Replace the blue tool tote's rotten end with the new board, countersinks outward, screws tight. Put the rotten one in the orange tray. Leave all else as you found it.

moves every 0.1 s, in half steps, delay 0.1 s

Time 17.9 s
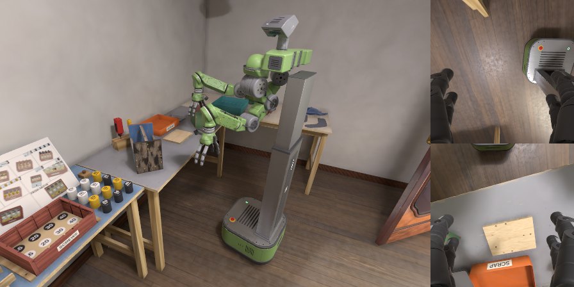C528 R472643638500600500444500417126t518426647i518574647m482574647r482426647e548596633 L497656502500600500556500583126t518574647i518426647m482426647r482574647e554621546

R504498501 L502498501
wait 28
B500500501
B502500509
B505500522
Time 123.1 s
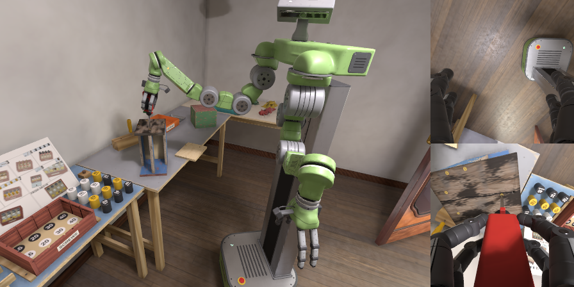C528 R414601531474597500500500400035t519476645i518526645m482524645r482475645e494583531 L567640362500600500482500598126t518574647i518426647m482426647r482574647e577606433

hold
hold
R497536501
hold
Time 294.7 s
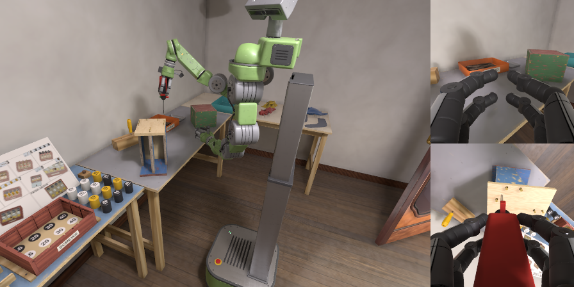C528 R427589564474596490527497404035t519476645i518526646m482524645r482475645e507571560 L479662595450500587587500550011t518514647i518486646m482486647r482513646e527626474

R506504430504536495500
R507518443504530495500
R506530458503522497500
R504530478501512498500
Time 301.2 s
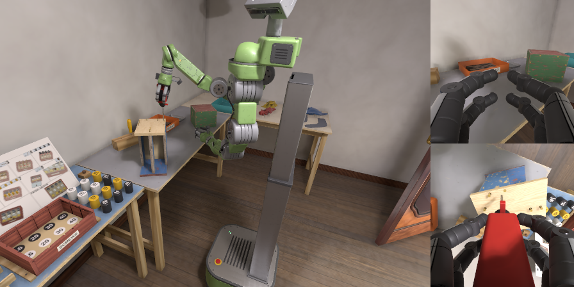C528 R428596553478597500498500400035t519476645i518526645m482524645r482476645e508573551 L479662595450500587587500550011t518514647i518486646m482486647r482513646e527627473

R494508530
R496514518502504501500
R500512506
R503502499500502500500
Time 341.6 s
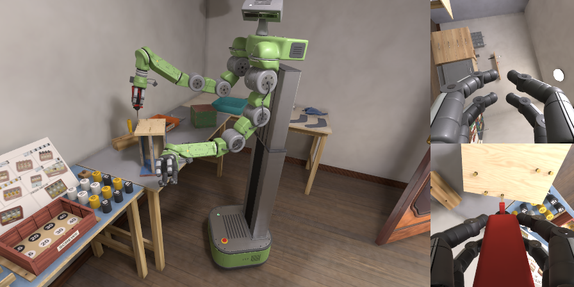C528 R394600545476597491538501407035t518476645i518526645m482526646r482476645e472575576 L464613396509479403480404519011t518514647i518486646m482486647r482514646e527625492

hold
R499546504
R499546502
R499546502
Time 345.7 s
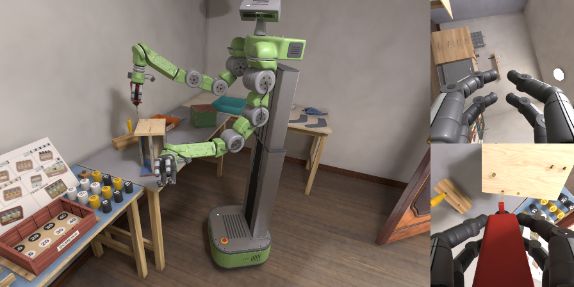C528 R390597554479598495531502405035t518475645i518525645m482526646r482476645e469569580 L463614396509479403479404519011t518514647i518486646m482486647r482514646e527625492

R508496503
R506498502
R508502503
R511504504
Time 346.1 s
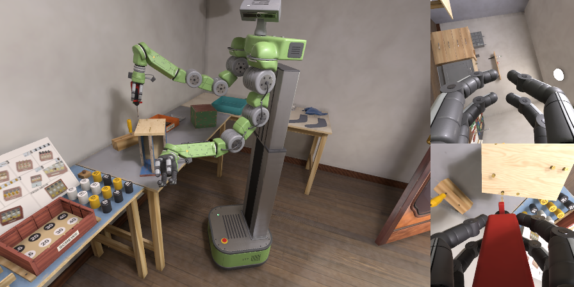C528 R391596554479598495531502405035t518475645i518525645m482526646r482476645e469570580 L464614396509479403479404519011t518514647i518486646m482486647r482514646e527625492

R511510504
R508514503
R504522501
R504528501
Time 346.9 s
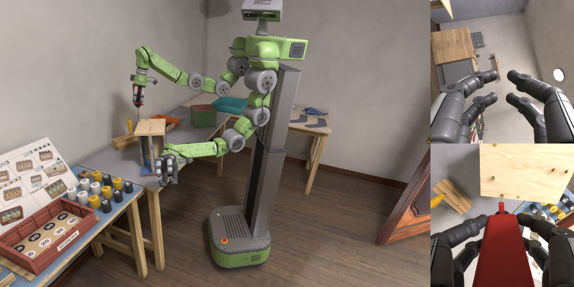C528 R392599554476597495531502405035t518475645i518525645m482526646r482476645e471574580 L465613396509479403480404519011t518514647i518486646m482486647r482514646e527625492

R497546503
R497548503
hold
hold
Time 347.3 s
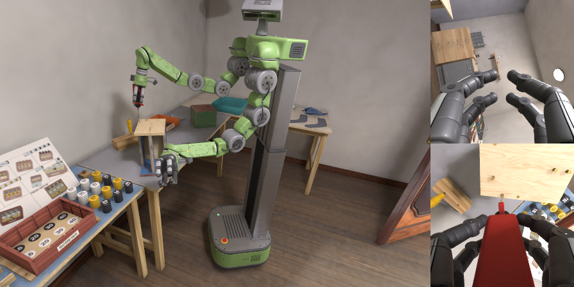C528 R392600554476597495531502405035t518475645i518525645m482526646r482476645e471575580 L464614396509479403480404519011t518514647i518486646m482486647r482514646e527625492

R499546504
R499546504
R499546504
R499546504
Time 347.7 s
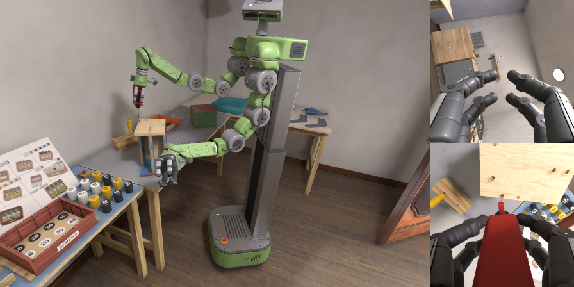C528 R392600554476597495531502405035t518475645i518525645m482526646r482476645e471575580 L464614396509479403480404519011t518514647i518486646m482486647r482514646e527625492

R499546504
R499546504
R499546504
R499546504
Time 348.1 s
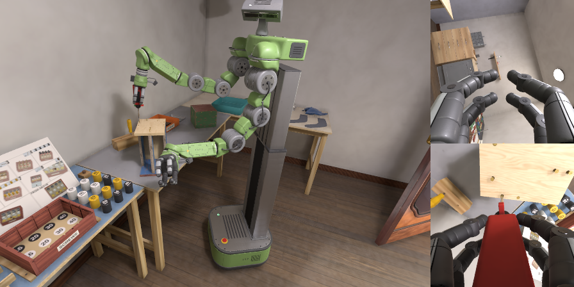C528 R392601554476597495531502405035t518475645i518525645m482526646r482476645e471575580 L464614396509479403480404519011t518514647i518486646m482486647r482514646e527625492

R499546504
R499546504
R499546504
R499546504
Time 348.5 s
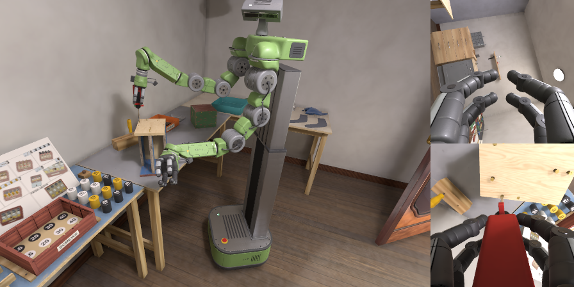C528 R392601554476597495531502405035t518475645i518525645m482526646r482476645e471576580 L464613396509479403480404519011t518514647i518486646m482486647r482514646e527625492

R499546504
R499548504
hold
hold
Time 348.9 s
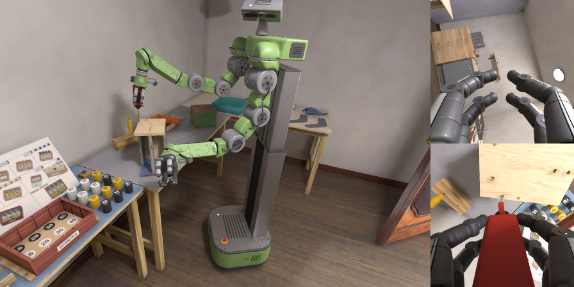C528 R392601554476597495531502405035t518475645i518525645m482526646r482476645e471576580 L464613396509479403480404519011t518514647i518486646m482486647r482514646e527625492

R499548504
hold
R501548504
hold
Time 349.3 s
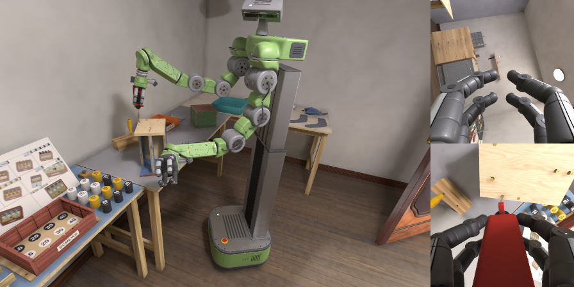C528 R392602554476597495531502405035t518475645i518525645m482526646r482476645e471576580 L464613396509479403480404519011t518514647i518486646m482486647r482514646e527625492

hold
R499546504
hold
R499546504
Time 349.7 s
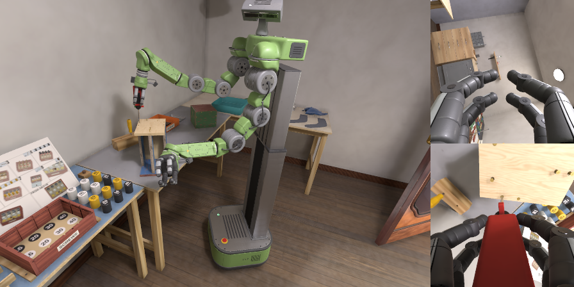C528 R392602554476597495531502405035t517475645i518525645m482526646r482476645e471577580 L464613396509479403480404519011t518514647i518486646m482486647r482514646e527625492

hold
R499546504
hold
hold
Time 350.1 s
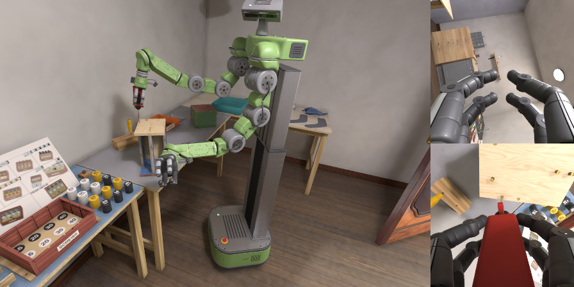C528 R392602554476597494533503406035t517474645i518525645m482526646r482477645e471577580 L464613396509479403480404519011t518514647i518486646m482486647r482514646e527625492

hold
R499522504
R499500504
R499482504
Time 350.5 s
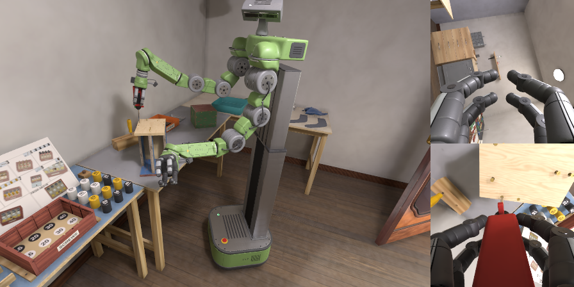C528 R392602554477597495533503406035t517474645i518525645m482526646r482477645e471576580 L464614396509479403480404519011t518514647i518486646m482486647r482514646e527625492

R504464506
R521452518500504500500
R536456530500504500500
R540474537498506499500
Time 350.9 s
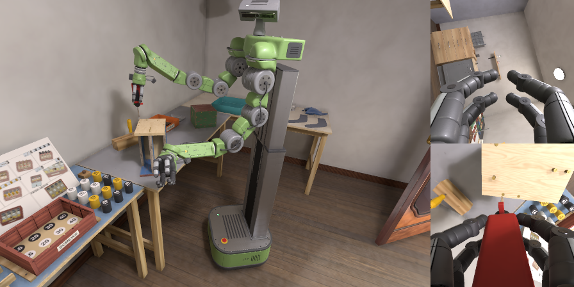C528 R392597555479598495531502405035t518475645i518525645m482526646r482477645e471572581 L463614396509479403479404519011t518514647i518486646m482486647r482514646e527625492

R535490538e524494521 Le494500498
R524510529501504498500e520500516
R510518519
R504514508
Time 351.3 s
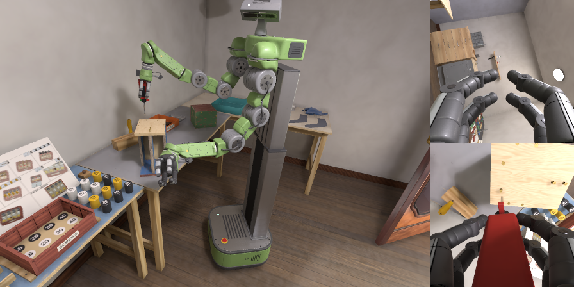C528 R399595562479598495528501404035t518475645i518525645m482526646r482477645e477571585 L464613397509479403479404519011t518514647i518486646m482486647r482514646e527625492

hold
R506498502
hold
hold
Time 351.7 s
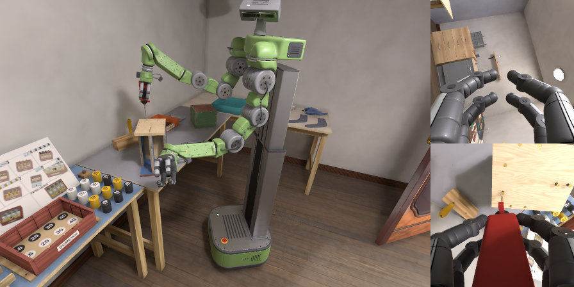C528 R399597563479598496527501404035t518475645i518525645m482526646r482477645e478572585 L463614396509479403479404519011t518514647i518486646m482486647r482514646e527625492

R508498503
R513504500
R511510500
R506516500
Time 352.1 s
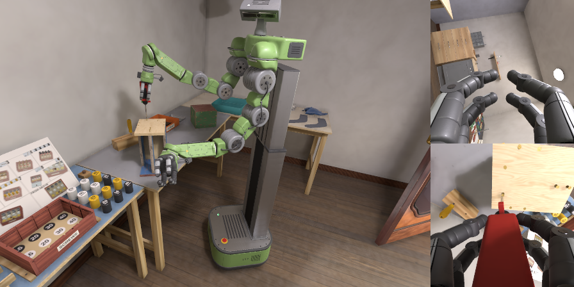C528 R400597563479598496527501404035t518475645i518525645m482526646r482477645e478573585 L464614396509479403479404519011t518514647i518486646m482486647r482514646e527625492

R504522501
R503532503
R503542503
R501548503
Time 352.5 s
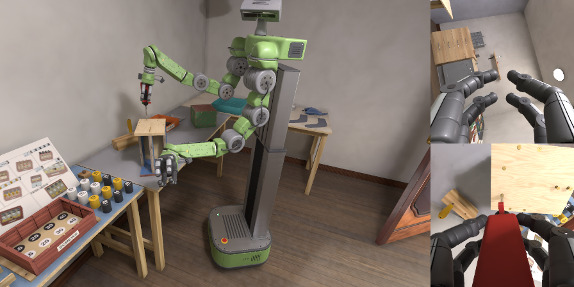C528 R401599563478597495527502404035t518475645i518525645m482526646r482477645e479576585 L464614396509479403479404519011t518514647i518486646m482486647r482514646e527625492

R499546502500500494500
R497546503
hold
hold
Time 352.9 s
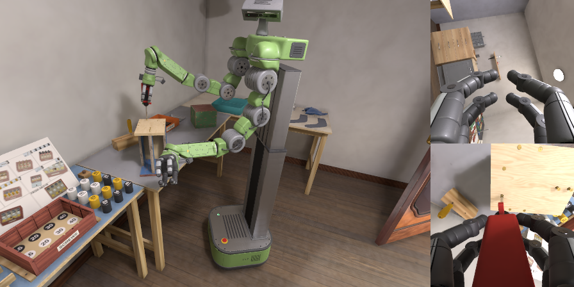C528 R401600563476597495528502404035t517475645i518525645m482526646r482477645e479577585 L464614396509479403480404519011t518514647i518486646m482486647r482514646e527625492

hold
hold
R499544502
R499544502
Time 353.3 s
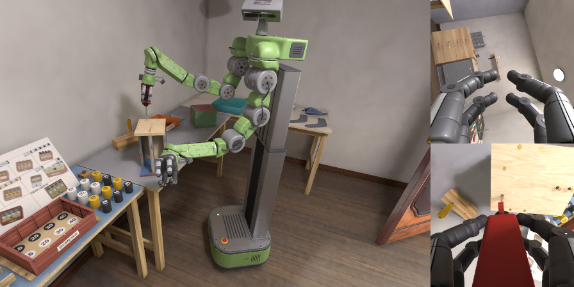C528 R401600563477597495528502404035t517475645i518525645m482526646r482477645e479577585 L464614396509479403480404519011t518514647i518486646m482486647r482514646e527625492

hold
R499544504
R499544504
hold
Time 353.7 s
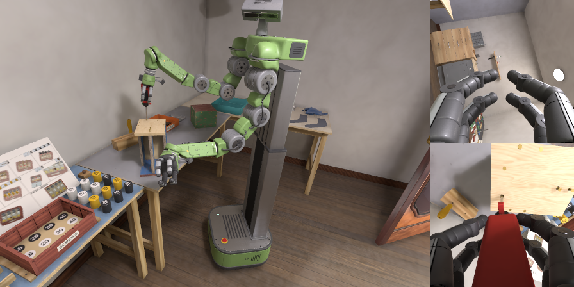C528 R401600563477597495528502404035t517475645i518525645m482526646r482477645e479578585 L464614396509479403480404519011t518514647i518486646m482486647r482514646e527625492

R499544502
R499546502
hold
hold
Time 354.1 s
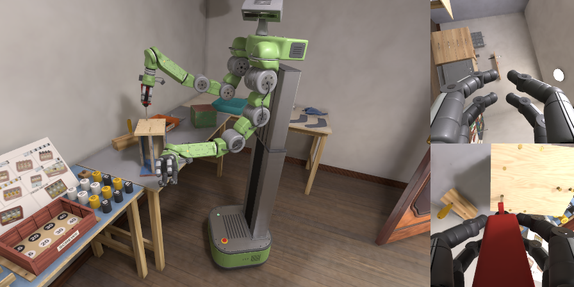C528 R401601563477597495528502404035t517475645i518525645m482526646r482477645e479578585 L464614396509479403480404519011t518514647i518486646m482486647r482514646e527625492

R499546504
R499546504
hold
R499546502
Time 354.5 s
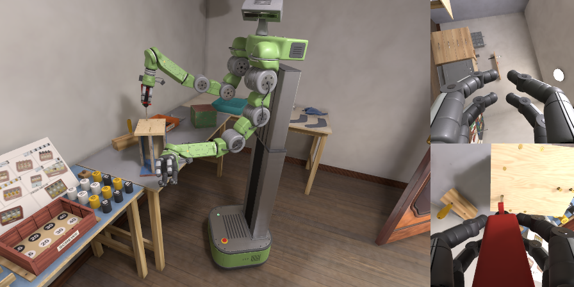C528 R401601563477597495528502404035t517475645i518525645m482526646r482477645e479578585 L464614396509479403480404519011t518514647i518486646m482486647r482514646e527625492

R499546502
R499546504
R499548504
hold
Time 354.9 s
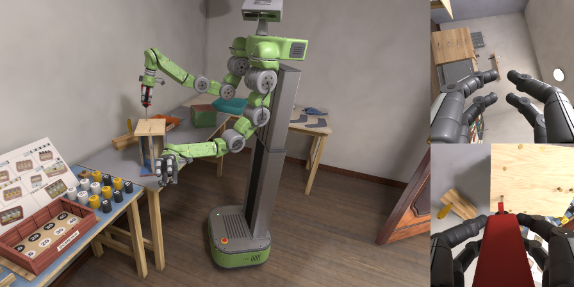C528 R401602563477597495528502404035t517475645i518525645m482526646r482477645e479579585 L464613396509479403480404519011t518514647i518486646m482486647r482514646e527625492

hold
R499548502
hold
hold
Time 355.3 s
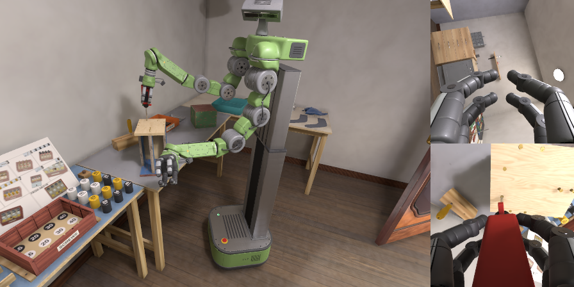C528 R401602563477597495528502404035t517475645i518525645m482526646r482477645e479579585 L464613396509479403480404519011t518514647i518486646m482486647r482514646e527625492

R499546504
R499546504
hold
R499546504
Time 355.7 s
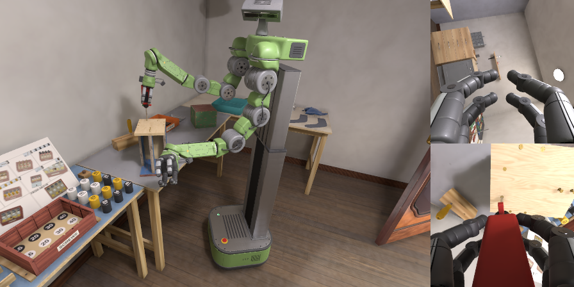C528 R401602563477597495528502404035t517474645i518525645m482526646r482477645e479579585 L464613396509479403480404519011t518514647i518486646m482486647r482514646e527625492

R499546504i500449467m500446465
hold
hold
hold
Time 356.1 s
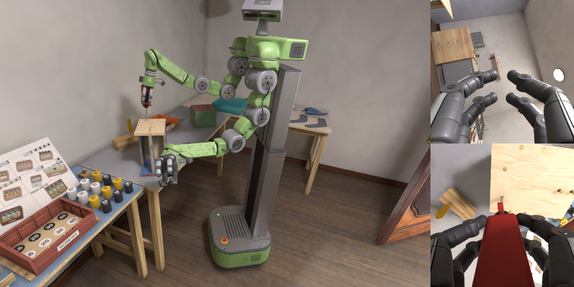C528 R401602563477597495530502405035t517474645i518525645m482526646r482477645e479579585 L464613396509479403480404519011t518514647i518486646m482486647r482514646e527625492

R499524504
R499502504
R499482504
R504464499
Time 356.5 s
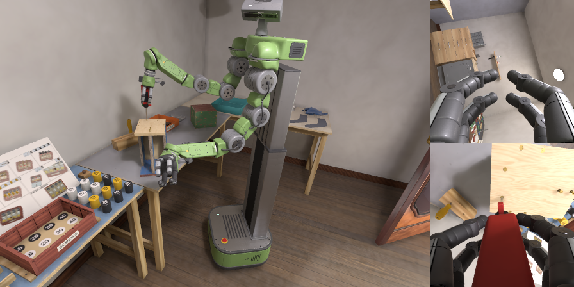C528 R401602563478597495529502404035t517474645i518525645m482526646r482477645e479578585 L464614396509479403479404519011t518514647i518486646m482486647r482514646e527625492

R519452475499498497500e504458489 Le500500500
R533456448500492500500e510460478 Le498502499
R539472427500486500500e511478468
R537490418498482499500e508494465
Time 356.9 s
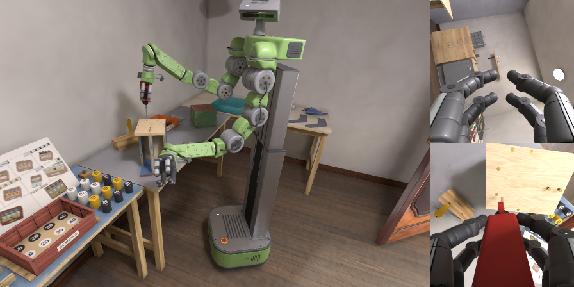C528 R403595558480598495531501405035t517474645i518525645m482526646r482477645e480571583 L463613397509479403479404519011t518514647i518486646m482486647r482514646e527626492

R532500420499482497500e506498466
R528500427498482499500e505498468
R526498437498484499500e506498472
R526500450498486499500e504500476
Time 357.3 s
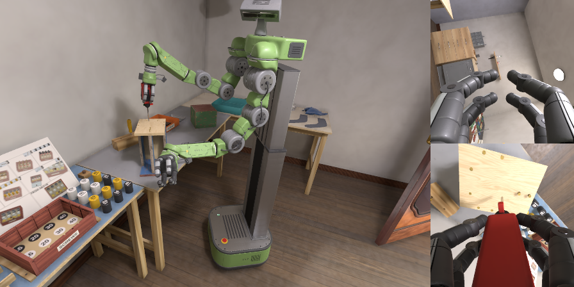C528 R410594540481598492543501410035t517474645i518525645m482526646r482477645e482570576 L464614396509479403479404519011t518514647i518486646m482486647r482514646e527626492

R520506467498490499500e503504484
R514512479e505508491
R509510493500498500500e501508496
Le496494499
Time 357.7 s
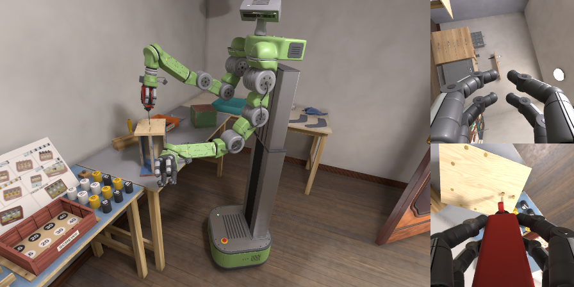C528 R413596532483598490549500413035t517474645i518525645m482526646r482477645e484570572 L464614396509479403479404519011t518514647i518486646m482486647r482514646e527626492

hold
hold
hold
R503496503
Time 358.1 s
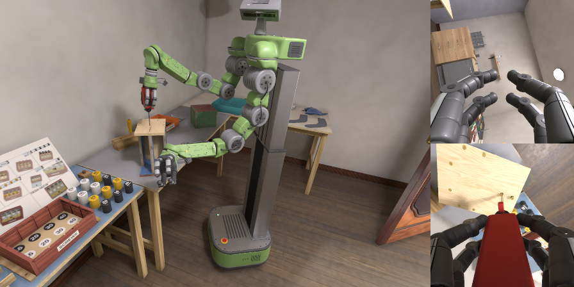C528 R413597531483598490549500413035t517474645i518525645m482526646r482477645e484571572 L463614396509479403479404519011t518514647i518486646m482486647r482514646e527625492

R503498503
R504500506
R504506508
R502512507
R502520505
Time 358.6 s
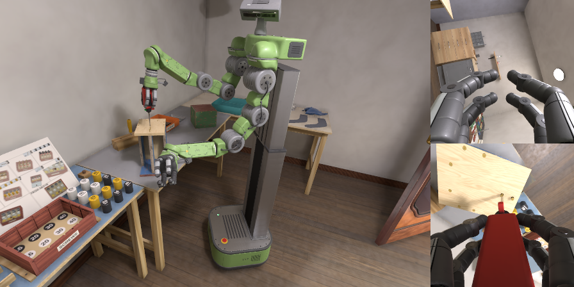C528 R414598532483598490549500413035t517474645i518525645m482526646r482477645e484572573 L464614396509479403479404519011t518514647i518486646m482486647r482514646e527625492

R503524503
R503536503500500500500
R501546503
R499550502
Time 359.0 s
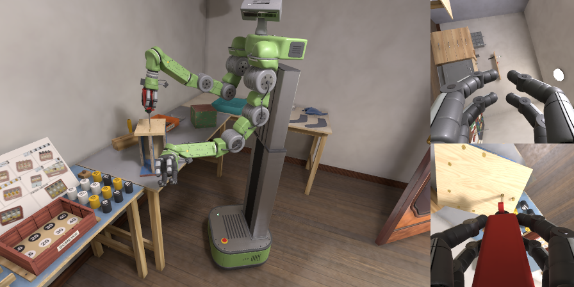C528 R414599532481598489549500413035t517475645i518525645m482526646r482477645e484574573 L464613396509479403480404519011t518514647i518486646m482486647r482514646e527625492

hold
hold
R497546503
hold
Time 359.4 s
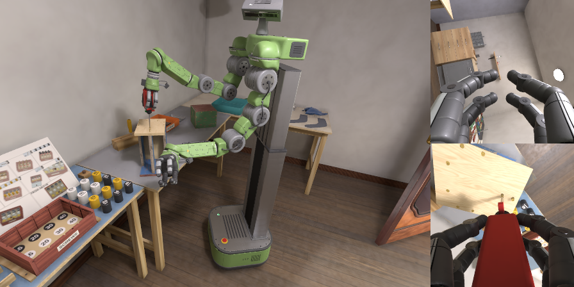C528 R414600532480597488550500413035t517475645i518525645m482526646r482477645e485575573 L464614396509479403480404519011t518514647i518486646m482486647r482514646e527625492

hold
hold
hold
hold
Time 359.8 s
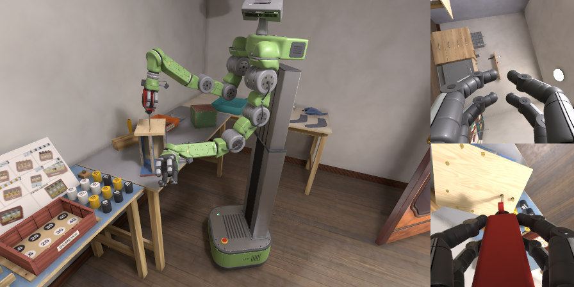C528 R414600532480597488550500413035t517475645i518525645m482526646r482477645e484576573 L464614396509479403480404519011t518514647i518486646m482486647r482514646e527625492

hold
hold
hold
R497542503
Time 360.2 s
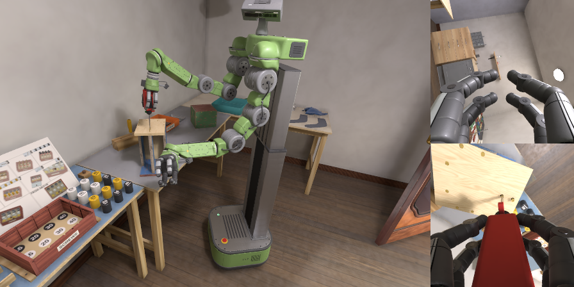C528 R414600532480597488550500413035t517475645i518525645m482526646r482477645e484576573 L464614396509479403480404519011t518514647i518486646m482486647r482514646e527625492

hold
R499542504
hold
hold
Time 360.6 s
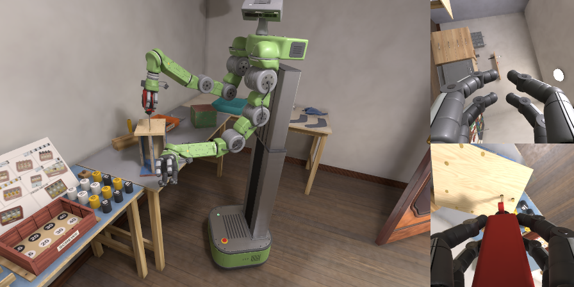C528 R414601532481597488550500413035t517475645i518525645m482526646r482477645e484576573 L464613396509479403480404519011t518514647i518486646m482486647r482514646e527625492

R499542502
hold
R499542504
R497542503
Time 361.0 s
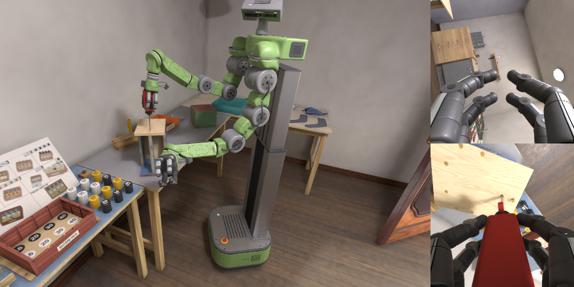C528 R414601532481597488550500413035t517475645i518525645m482526646r482477645e485576573 L464613396509479403480404519011t518514647i518486646m482486647r482514646e527625492

R497542503
R499542504
R499544504
hold
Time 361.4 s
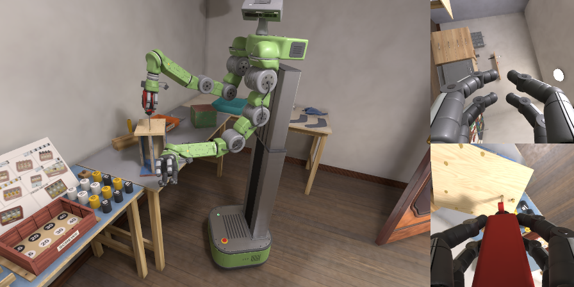C528 R414602532481597488550500413035t517475645i518525645m482526646r482477645e484576573 L464613396509479403480404519011t518514647i518486646m482486647r482514646e527625492

hold
hold
R497542501
hold
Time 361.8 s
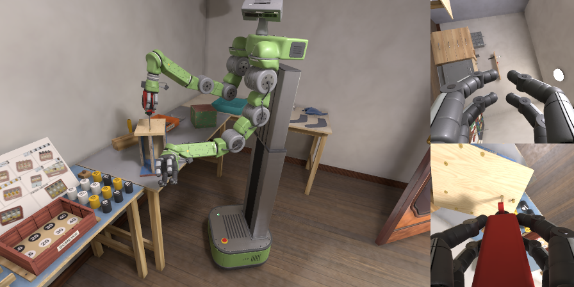C528 R414602532481597488550500413035t517475645i518525645m482526646r482477645e485577573 L464613396509479403480404519011t518514647i518486646m482486647r482514646e527625492

R499542504
R499542504
hold
hold
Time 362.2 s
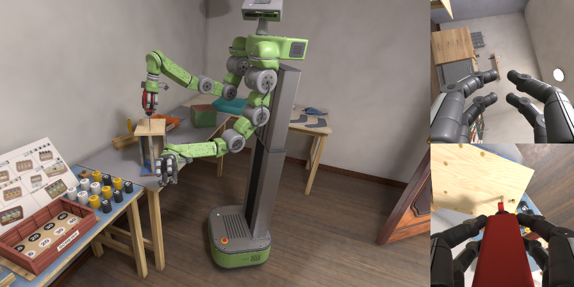C528 R414602532481597488550500414035t517474645i518525645m482526646r482477645e485577573 L464613396509479403480404519011t518514647i518486646m482486647r482514646e527625492

R499542504
hold
hold
R497520503
R497500503
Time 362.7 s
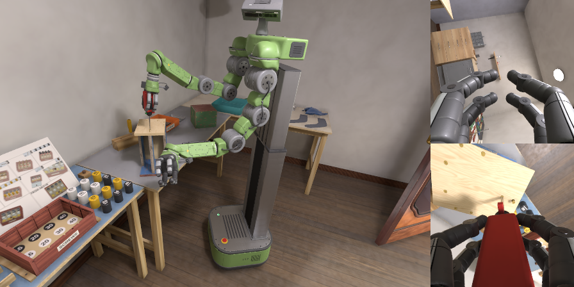C528 R414602532481597488552500414035t517474645i518525645m482526646r482478645e485577573 L464613396509479403480404519011t518514647i518486646m482486647r482514646e527625492

R499480504
R502464501
R508452484499498502500
R514458465501494503500
